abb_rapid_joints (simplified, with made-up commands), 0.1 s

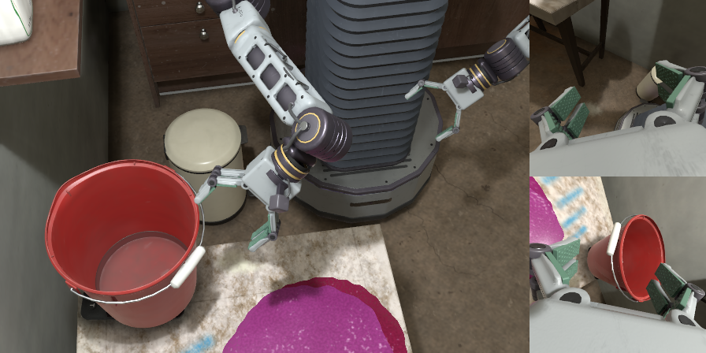R joints 77 26 -61 50 16 -99 38, 799 -455 1081, 19 -73 -66, -53 -64 56, 112. L joints 27 55 -68 114 84 -27 -15, 423 33 792, 18 -80 -57, -76 -48 43, 112. Torso joints 373. Camera 1363 -426 2075, -54 4 -84, 13 99 -3
T_ROB_R: MoveAbsJ [76.7,26.0,-60.9,49.5,15.9,-98.5,38.0], v10, fine, tool0;
T_ROB_R: g_MoveTo 111.7;
T_ROB_L: MoveAbsJ [27.2,54.8,-67.9,113.6,84.0,-27.0,-14.7], v10, fine, tool0;
T_ROB_L: g_MoveTo 111.8;
Set_torso [372.5];

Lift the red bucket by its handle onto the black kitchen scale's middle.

T_ROB_R: MoveAbsJ [76.8,25.9,-60.8,49.6,16.0,-99.0,37.9], v30, fine, tool0;
T_ROB_L: MoveAbsJ [27.2,54.8,-67.9,113.6,83.9,-27.0,-14.6], v10, fine, tool0;
T_ROB_L: g_MoveTo 112.0;
